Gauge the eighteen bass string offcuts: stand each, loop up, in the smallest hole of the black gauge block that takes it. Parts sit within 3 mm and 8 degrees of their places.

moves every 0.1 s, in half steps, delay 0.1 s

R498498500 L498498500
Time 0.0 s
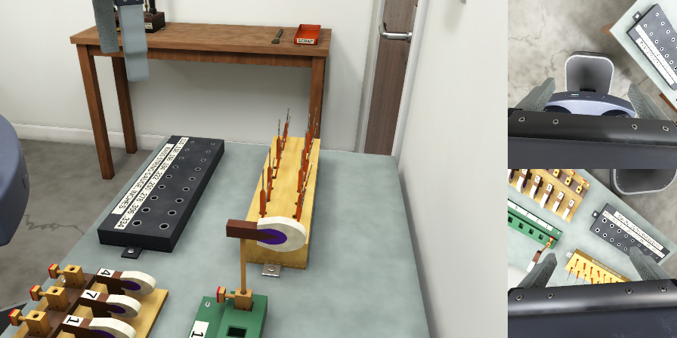C530 R464534369500600500452500588110e386472361 L429534467500600500548500412110e354472491

B501501506
B504504521
B508508539
B510511551
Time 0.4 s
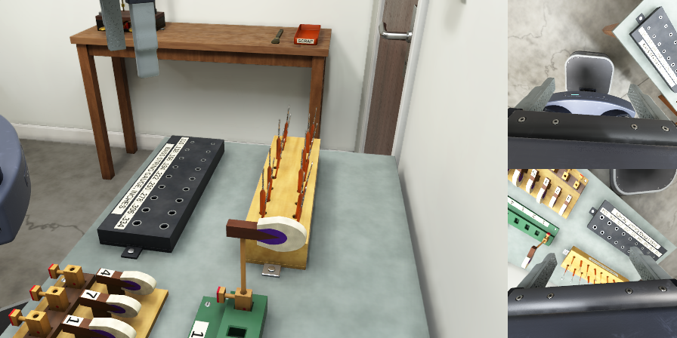C530 R468534378500600500447500585110e391472366 L427533474500600500553500415110e351472494

B510511552
B507509541
B504504521
hold
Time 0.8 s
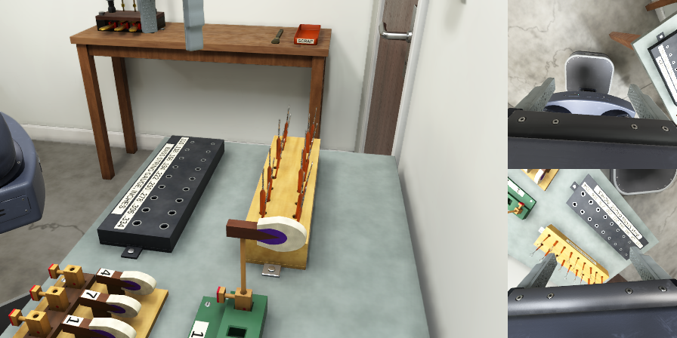C530 R473534399500600500438500578110e398472376 L421534489500600500563500422110e344472499

hold
R498500500 L498500500
hold
hold
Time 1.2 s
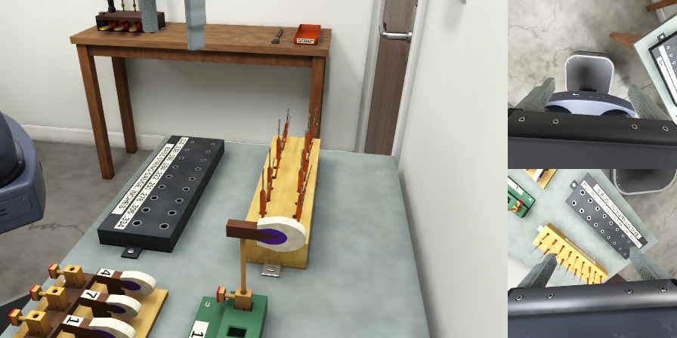C530 R473534398500600500438500578110e398472376 L421534488500600500562500422110e344472499

hold
hold
R498500498500504500460
R502502496500510500460
R506508494500520500460
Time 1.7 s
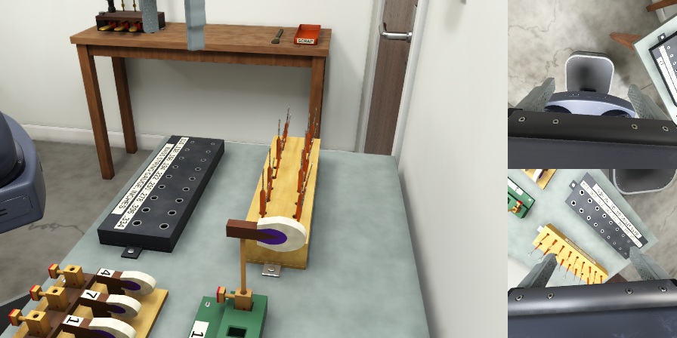C530 R474534398500600500440500580110e399472376 L422534488500600500562500422110e344472499

R508510493500526500500
R511512491500532500460
R513514489500536498460
R515516489500538498460
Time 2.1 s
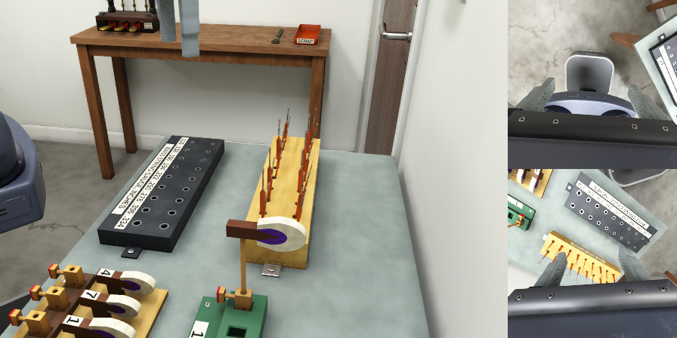C530 R477537396500600500460500592069e401472377 L422534488500600500562500422110e344472499

R515516489500538500460
R513514491500538500470
R513514491500538500500
R513516489500538500500
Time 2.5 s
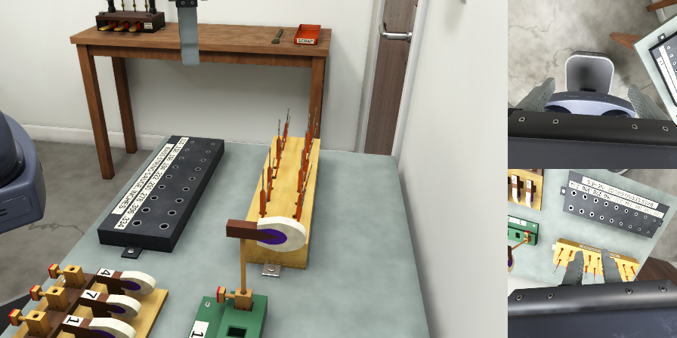C530 R480541394500600500488500599024e404472377 L422534488500600500562500422110e344472499

R515516489500538500500
R515514489500538500500
R515514489500538498500
R513516489500538498500
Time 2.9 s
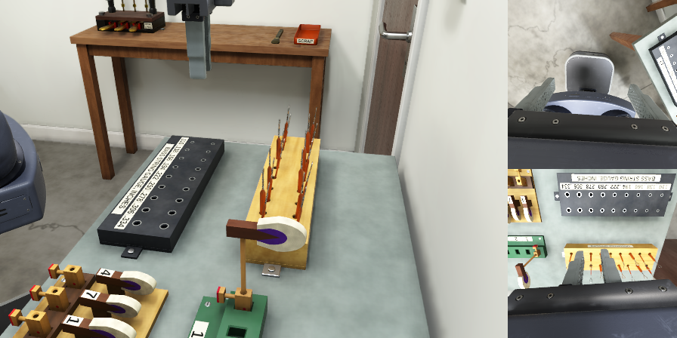C530 R484545391500600500516500599024e408473378 L422534488500600500562500422110e344472499

R513516489500538500500
R515514489500538500500
R515514491498538500500
R513514491498538500500
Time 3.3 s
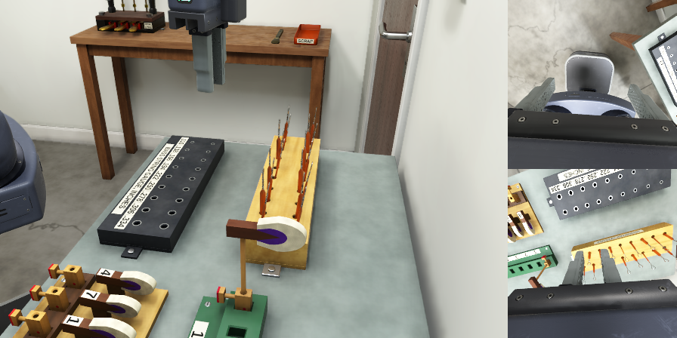C530 R487548389500600500544500590024e412474378 L422534488500600500562500422110e344472499

R513514491500538500500
R515516489500538498500
R515516489500538498500
R513514489500538500500
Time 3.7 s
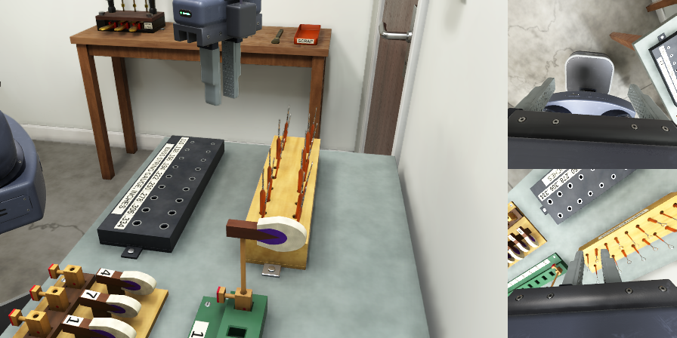C530 R491552386500600500567500574024e415475378 L422534488500600500562500422110e344472499

R515514489500538500500
R515514489500538500500
R513516491500538500500
R513514491500538498500
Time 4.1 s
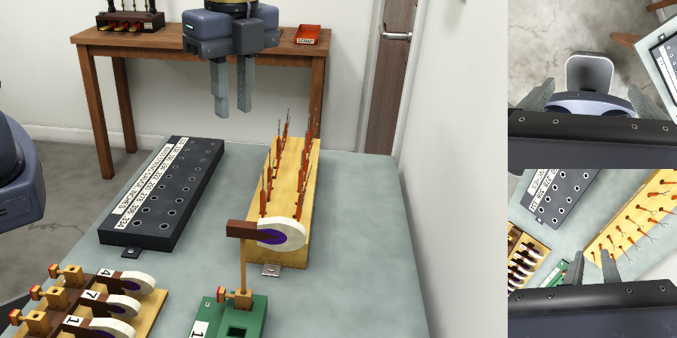C530 R495556384499600500585500552024e419476379 L422534488500600500562500422110e344472499

R515514491500538498500
R515516489500538500500
R515516489500536500500
R513514491500536500500
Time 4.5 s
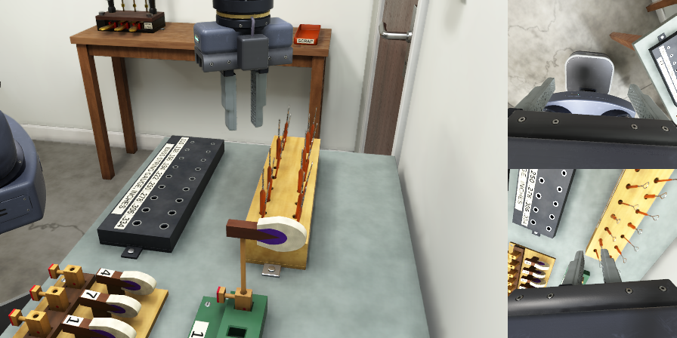C530 R498559382500600500597500526024e423478379 L422534488500600500562500422110e344472499

R513514491500538500500
R515514491500540498500
R515516489500538498500
R513520491498532500500
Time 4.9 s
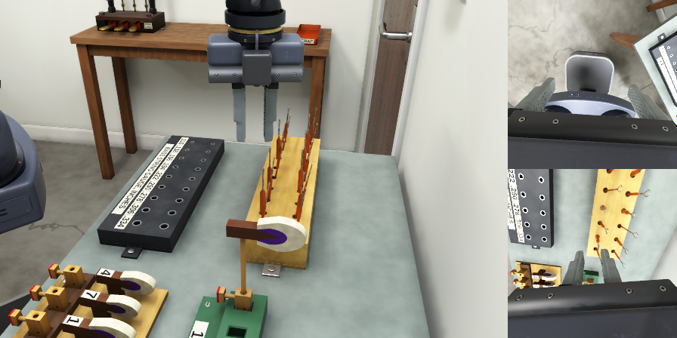C530 R502563380500600501600500498024e427479380 L422534488500600500562500422110e344472499

R510530493498528500500
R506540494500520500500
R500552496500512500500
R500560498
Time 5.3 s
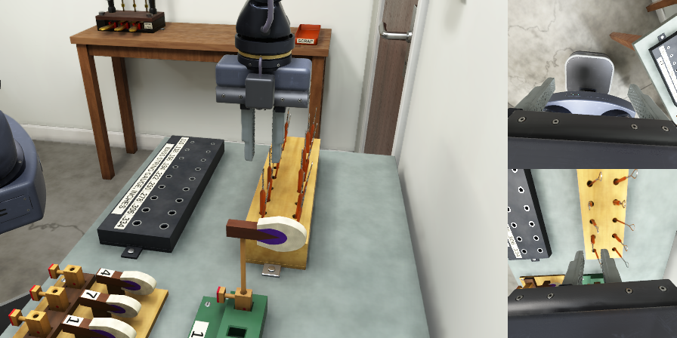C530 R504572378500600500598500482024e432482381 L422534488500600500562500422110e344472499

R498562500500502498500e522516493
R498556500
R496550500
R498532502
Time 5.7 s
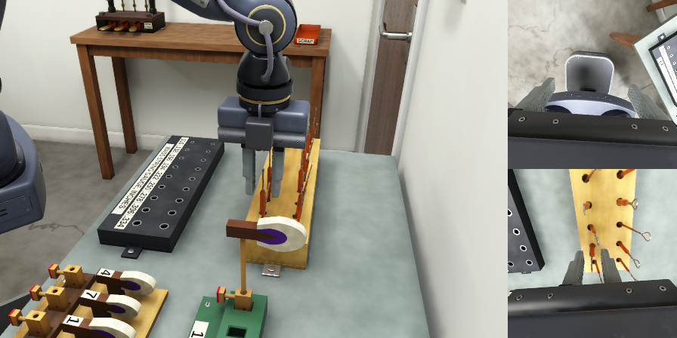C530 R504584378500600500598500481024e437485380 L422534488500600500562500422110e344472499

R496520502
R498508500
hold
hold
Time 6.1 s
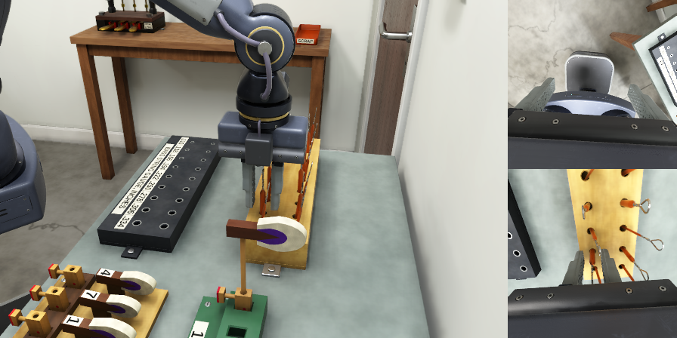C530 R504587378500600500598500482024e438486380 L422534488500600500562500422110e344472499

hold
hold
hold
R496496502
R496494502
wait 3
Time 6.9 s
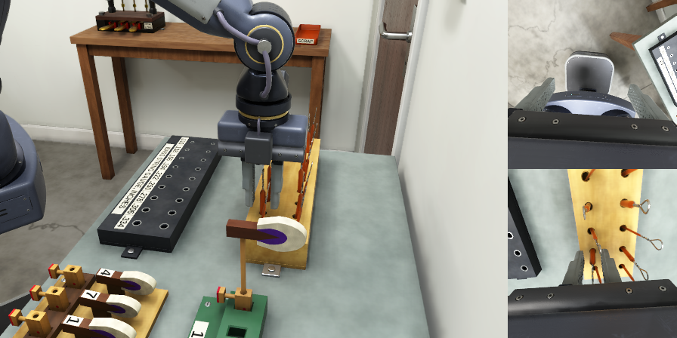C530 R504587378500600500598500482024e438485380 L422534488500600500562500422110e344472499

R498500500500500500496
R498500500500500500482
R498500500
hold
hold
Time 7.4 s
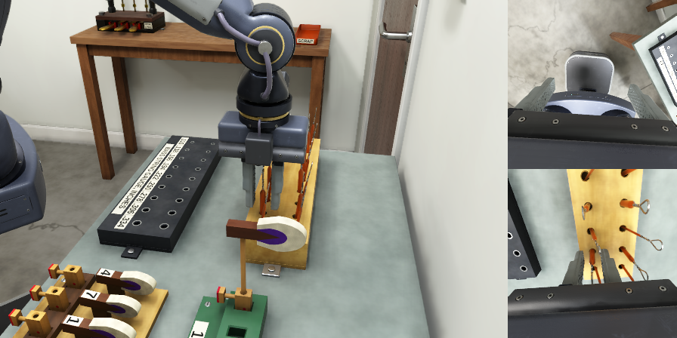C530 R504587378500600500598500482010e438486380 L422534488500600500562500422110e344472499

R498498502
hold
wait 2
R498486500
R498470500
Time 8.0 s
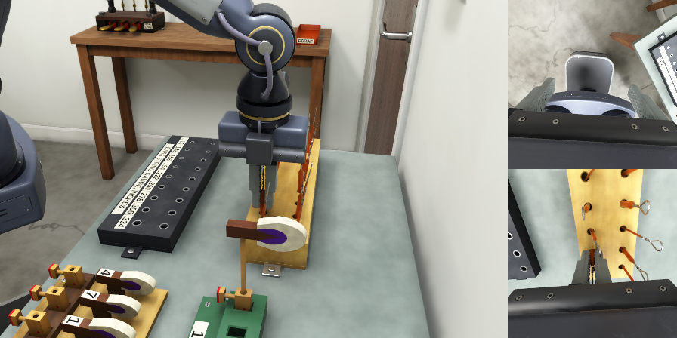C530 R504587378500600500598500482007e438486380 L422534488500600500562500422110e344472499

R496446500
R496430500
R492426499
R484430501
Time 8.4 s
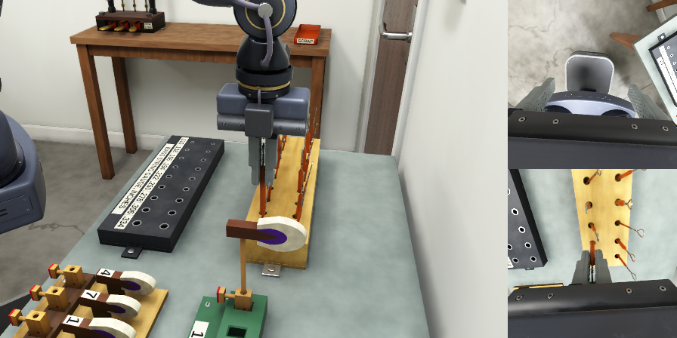C530 R503574378500600500598500482007e432482380 L422534488500600500562500422110e344472499

R458446499
R430464500
R408484498
R396500499
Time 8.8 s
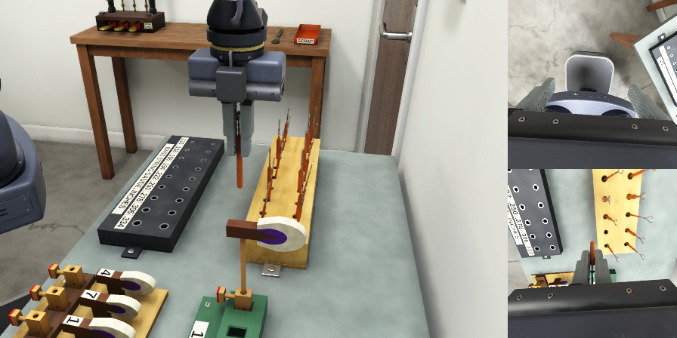C530 R491566378501600500598499482007e418476379 L421534488500600500562500422110e344472499

R392516499
R394524499
R402530500
R412536500
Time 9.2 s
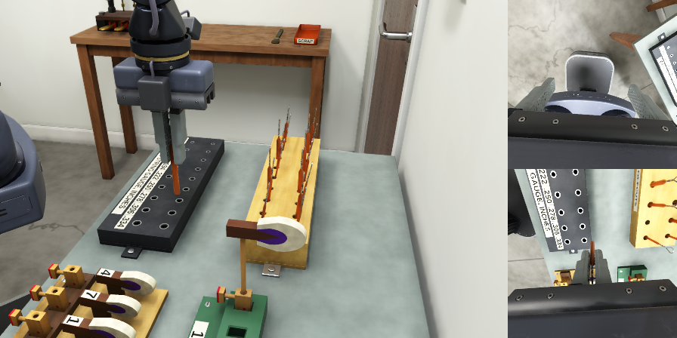C530 R469571378501600500598499482007e401472377 L421534488500600500562500422110e344472499

R428538499
R452536499
R474532500
R490522499
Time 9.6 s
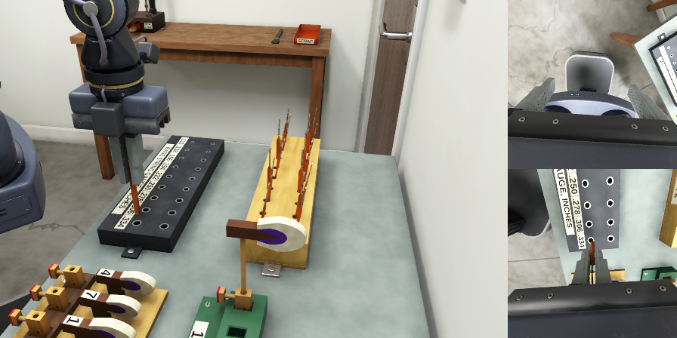C530 R458579378500600500598500482007e397471377 L421534488500600500562500422110e344472499

R498510500
R498502500
hold
hold
R498500500
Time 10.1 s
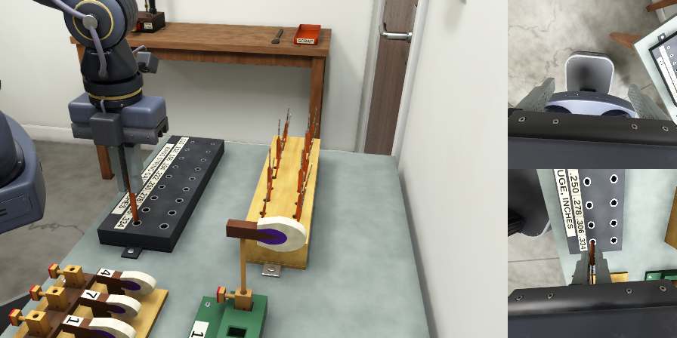C530 R458581378500600500598500482007e398471377 L422534488500600500562500422110e344472499

R498502498
R498506498
R498508500
R498512500
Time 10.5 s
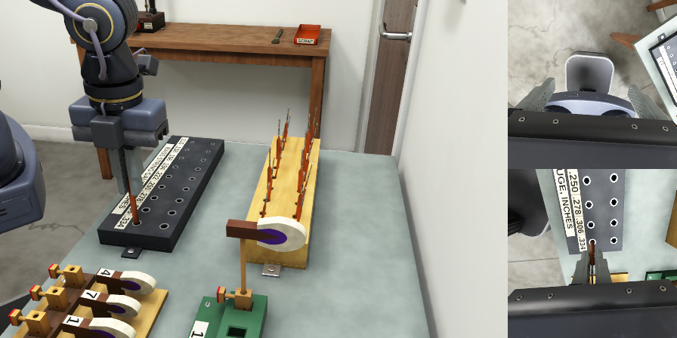C530 R458582378500600500598500482007e399471377 L422534488500600500562500422110e344472499

R498514500
R498516500
R498516500
R498514500
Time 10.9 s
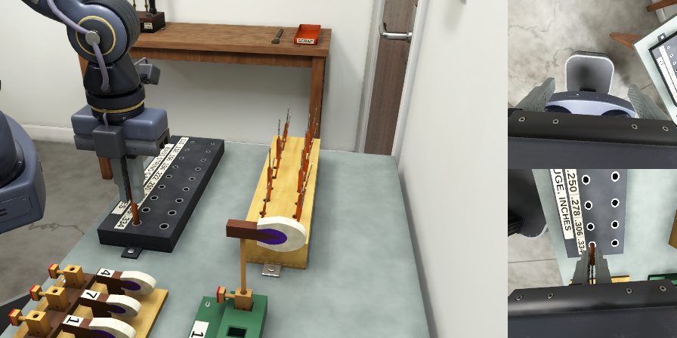C530 R458586378500600500598500482007e402472378 L422534488500600500562500422110e344472499

R498510500
R498504500
hold
hold
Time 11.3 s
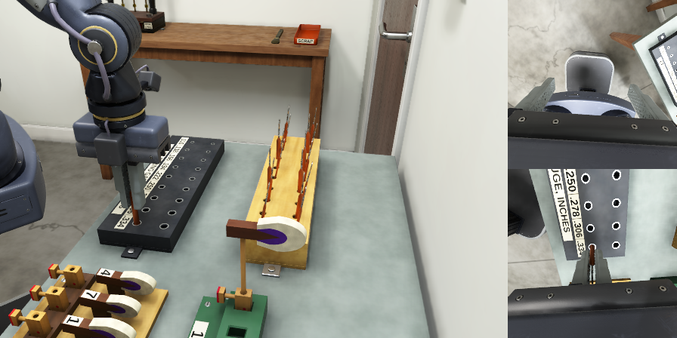C530 R458587378500600500598500482007e404472378 L422534488500600500562500422110e344472499

R498500500500500500517
hold
hold
hold
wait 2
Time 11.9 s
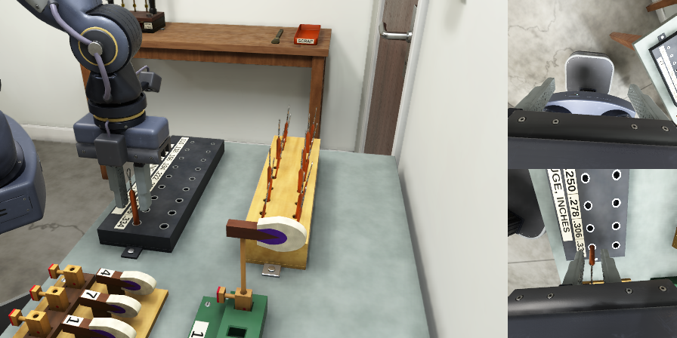C530 R458588378500600500598500482024e404472378 L422534488500600500562500422110e344472499

hold
hold
R496486500
R496470500
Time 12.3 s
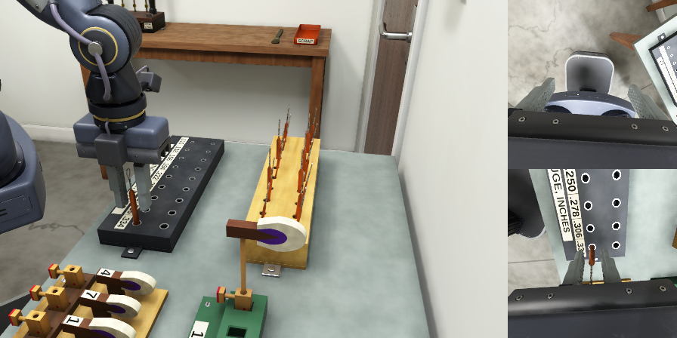C530 R458587378500600500598500482024e403472378 L422534488500600500562500422110e344472499

R498446502
R500430502
R508420506
R517424515
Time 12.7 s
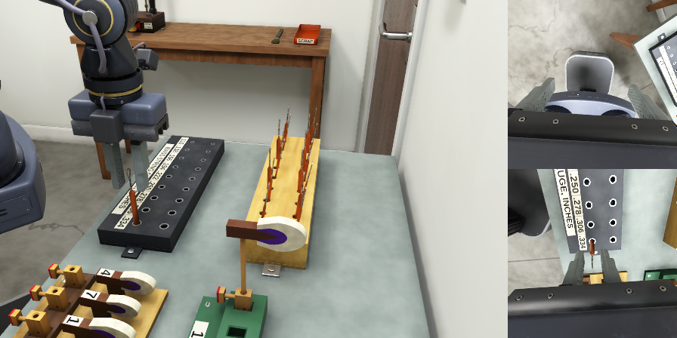C530 R458575378500600500598500482024e393471377 L421534488500600500562500422110e344472499

R538434530
R559442546
R575454557
R580464559
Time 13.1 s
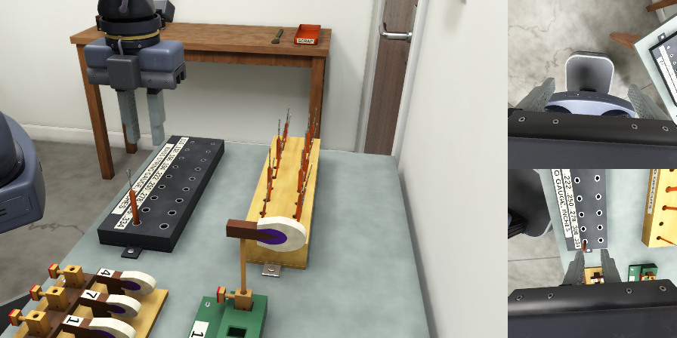C530 R468562386500600500598500482024e399472377 L421534488500600500562500422110e344472499

R584472561
R582478561
R582484563
R584490563
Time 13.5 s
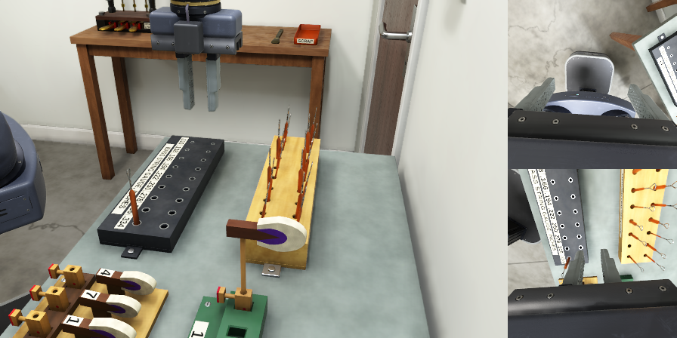C530 R487556399500600500598500481024e417475380 L422534488500600500562500422110e344472499

R582496561
R582498561
R584504563e586544536
R582512563e586550538
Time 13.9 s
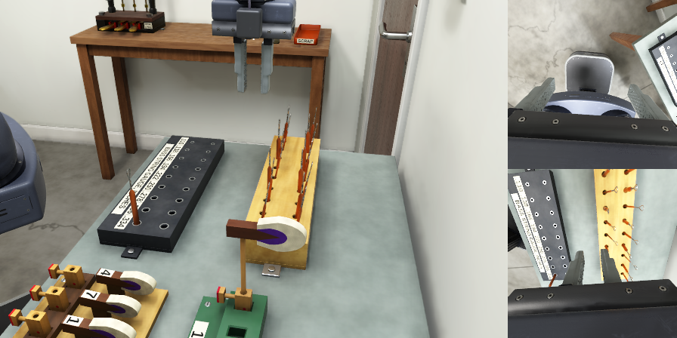C530 R505556412499600500598501482024e435482387 L422534488500600500562500422110e344472499

R578526559
R571536555
R551548541
R531560524
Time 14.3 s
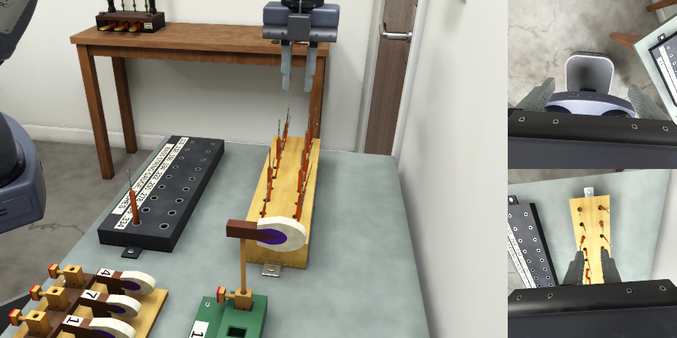C530 R522562424499600500598501481024e451494396 L422534488500600500562500422110e344472499

R511572509
R502580502
R498576500
R498564500
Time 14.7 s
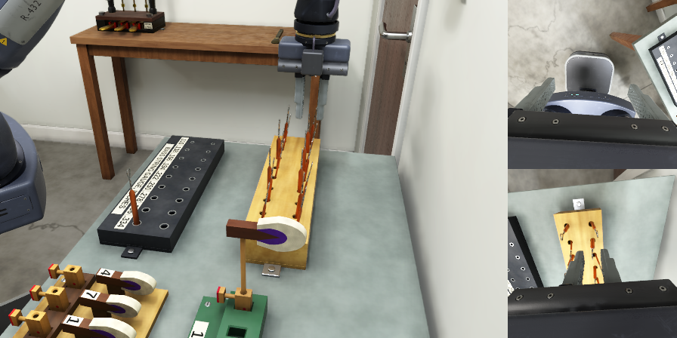C530 R525578426500600500598500481024e455499397 L421534488500600500562500422110e344472499

R498542500
R496524500
R496510500
hold
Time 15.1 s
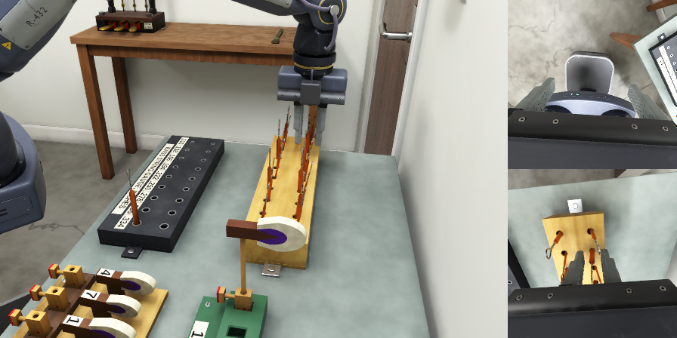C530 R525587426500600500598500482024e457501398 L422534488500600500562500422110e344472499

hold
hold
R498498500500500500483
hold
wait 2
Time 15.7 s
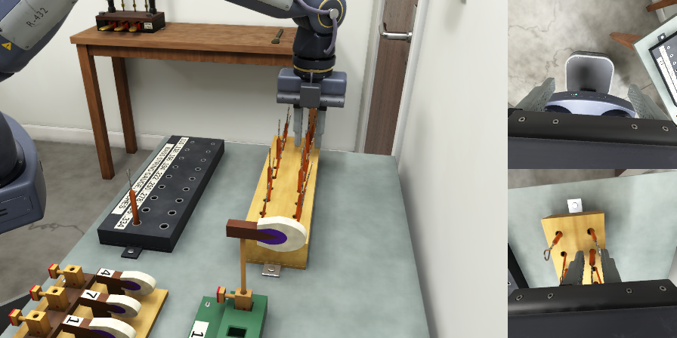C530 R525587426500600500598500481020e457501398 L422534488500600500562500422110e344472499

hold
hold
hold
R498496500500500500497
hold
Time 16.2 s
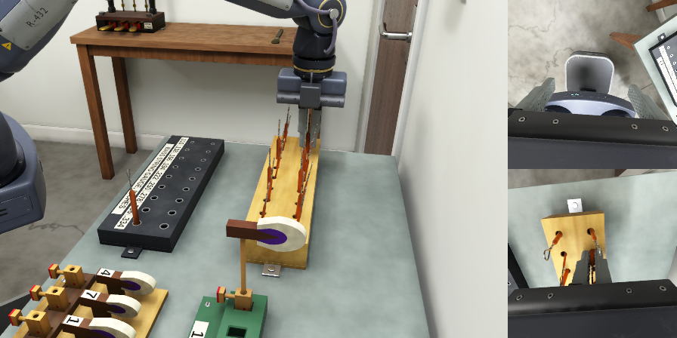C530 R525587426500600500598500481007e457501398 L422534488500600500562500422110e344472499

hold
hold
R498486502
R498470502
R496444500
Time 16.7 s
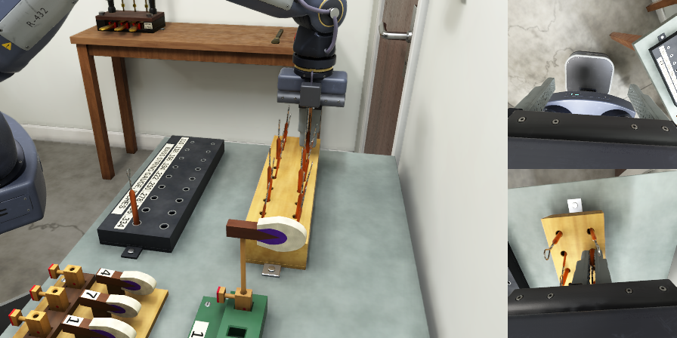C530 R525586426500600500598501482007e456500398 L422534488500600500562500422110e344472499

R496422500e484482493
R494406498
R490398493
R473408478
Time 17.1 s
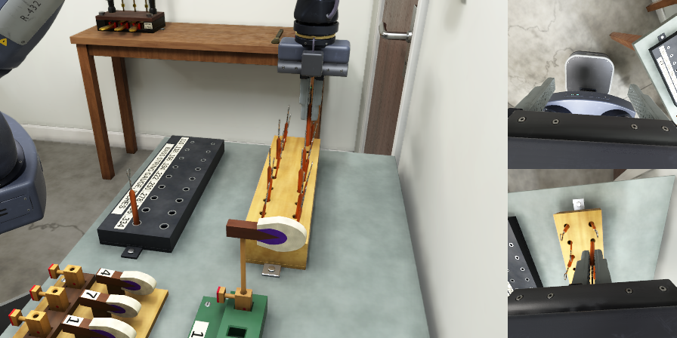C530 R524569426500600500598500481007e452495396 L422534488500600500562500422110e344472499

R454426463
R437450446
R426470435
R418488431
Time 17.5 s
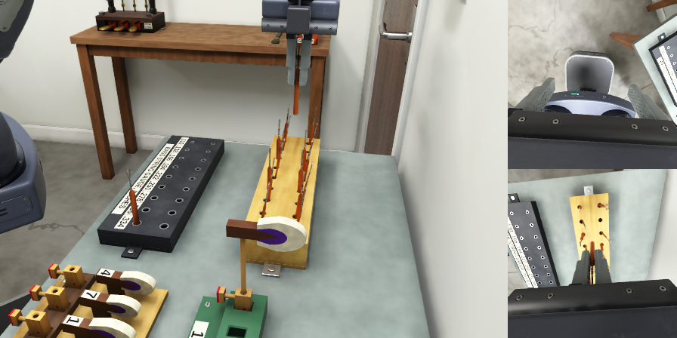C530 R514555417500600500598500481007e439484389 L421534488500600500562500422110e344472499

R416500429
R418512431
R418520429500500500500
R420524431
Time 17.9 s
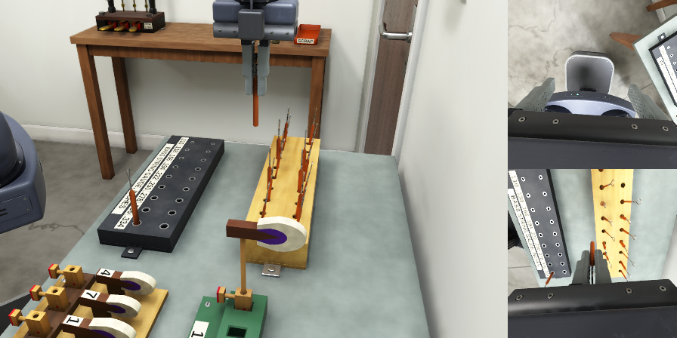C530 R497557402500600500598500482007e422476381 L422534488500600500562500422110e344472499

R422530433
R424536435
R426542435
R432548442
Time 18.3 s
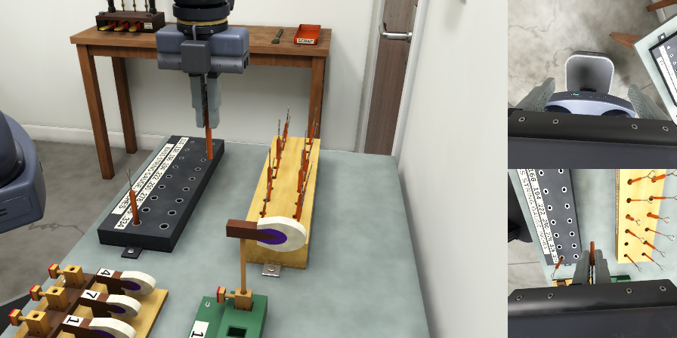C530 R481564387500600501598500482007e408473378 L422534488500600500562500422110e344472499

R437552448
R454552461
R470548474
R485538489
